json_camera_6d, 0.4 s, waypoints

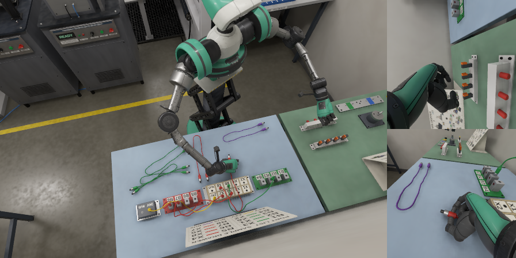R 211 184 1226, 4 -3 100, 100 0 -4, 2, tips 18 34 105, 18 58 107, 7 45 63, -10 41 57, -22 41 51. L 758 -46 1165, 70 55 45, 37 -83 43, 14, tips 17 -26 106, 17 -67 107, 6 -43 74, -10 -40 66, -21 -39 59. Base. Camera 2021, -3 -47 -88
{"right": {"position": [0.211, 0.184, 1.226], "rotation": [0.002, -1.000, -0.026, 0.999, 0.003, -0.042], "gripper": 0.002, "thumb": [0.018, 0.034, 0.105], "index": [0.018, 0.058, 0.107], "middle": [0.007, 0.045, 0.063], "ring": [-0.010, 0.041, 0.057], "little": [-0.022, 0.041, 0.051]}, "left": {"position": [0.758, -0.046, 1.165], "rotation": [-0.609, 0.134, 0.782, 0.367, -0.826, 0.428], "gripper": 0.014, "thumb": [0.017, -0.026, 0.106], "index": [0.017, -0.067, 0.107], "middle": [0.006, -0.043, 0.074], "ring": [-0.010, -0.040, 0.066], "little": [-0.021, -0.039, 0.059]}, "base": [0.000, 0.000, 0.000]}

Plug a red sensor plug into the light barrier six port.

{"right": {"position": [0.210, 0.166, 1.193], "rotation": [-0.002, -0.999, -0.033, 0.999, 0.000, -0.045], "gripper": 0.000, "thumb": [0.018, 0.037, 0.104], "index": [0.019, 0.053, 0.105], "middle": [0.007, 0.045, 0.063], "ring": [-0.010, 0.042, 0.056], "little": [-0.022, 0.041, 0.051]}, "left": {"position": [0.758, -0.047, 1.165], "rotation": [-0.608, 0.135, 0.782, 0.366, -0.827, 0.427], "gripper": 0.015, "thumb": [0.017, -0.025, 0.106], "index": [0.017, -0.067, 0.108], "middle": [0.006, -0.043, 0.073], "ring": [-0.010, -0.041, 0.065], "little": [-0.021, -0.039, 0.059]}, "base": [0.000, 0.000, 0.000]}
